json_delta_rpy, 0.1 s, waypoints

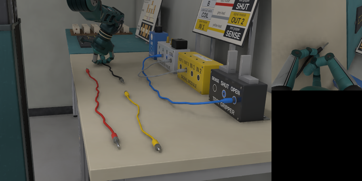R 240 419 835, 3 66 -75, 74 48 46, 12, tips 0 -7 147, -19 -11 99, -12 7 151. Base. Camera 65 -1067 1145, 21 93 -29, 98 -22 1

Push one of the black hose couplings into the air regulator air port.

{"arm": {"position": {"x": 0.3, "y": 0.0, "z": 0.2}, "grip": 0.00, "thumb": {"thumb_x": 0.0, "thumb_y": 10.6, "thumb_z": -6.2}, "index": {"index_x": 0.2, "index_y": -0.5, "index_z": 0.5}, "middle": {"middle_x": 6.9, "middle_y": -3.5, "middle_z": -3.1}}}
